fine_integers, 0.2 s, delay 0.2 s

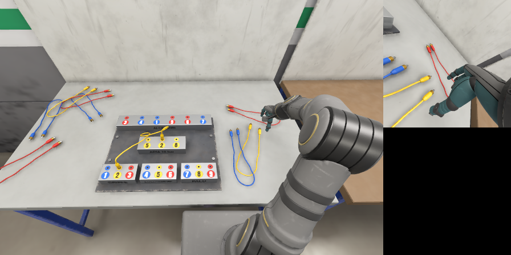R 532 -164 75, 0 -1 -100, 100 0 0, 50, tips 13 -4 104, 13 82 105, 6 36 62. Base. Head 0 50. Camera 17 158 650, 64 0 -77, 0 -100 0
53219,-16423,7542,22143,22120,-93,5003,1285,-355,10400,1289,8175,10506,551,3641,6193,0,0,0,8,8731

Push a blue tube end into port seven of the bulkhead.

51958,-13030,7027,27827,16749,3469,5008,1279,-356,10396,1288,8165,10535,552,3642,6205,-2,-3,0,-1,8726
